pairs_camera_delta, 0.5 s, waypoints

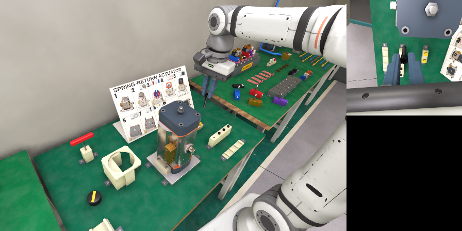R 116 -76 632, -8 75 65, -77 -46 44, 12. Base. Camera 1451, 8 -76 -65

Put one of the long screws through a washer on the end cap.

position x=-21 y=+6 z=-20 rotation rx=+0.2 ry=-5.3 rz=-4.2 grip=-4
